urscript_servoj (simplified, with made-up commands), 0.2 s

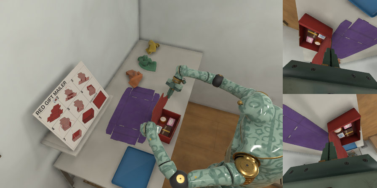R joints 85 33 -51 77 118 -101 -4, 646 -147 168, 18 55 -82, -95 30 0, 2. L joints 99 41 -78 81 126 -81 -9, 640 153 167, 20 -53 -82, 94 35 0, 2. Torso joints 216. Base. Camera 347 818 1296, 32 -59 -74, -88 -47 0
right: servoj([1.4751, 0.5724, -0.8925, 1.3502, 2.0658, -1.7601, -0.0708])
right: rq_move(250)
left: servoj([1.7288, 0.7094, -1.3553, 1.4146, 2.1966, -1.4147, -0.1586])
left: rq_move(250)
set_torso([0.216])
set_base([0.000, 0.000, 0.0000])

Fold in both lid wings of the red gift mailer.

right: servoj([1.4511, 0.6262, -0.9180, 1.5067, 1.9410, -1.6630, 0.1488])
right: rq_move(254)
left: servoj([1.7471, 0.7548, -1.3985, 1.5539, 2.0580, -1.3129, 0.0812])
left: rq_move(255)
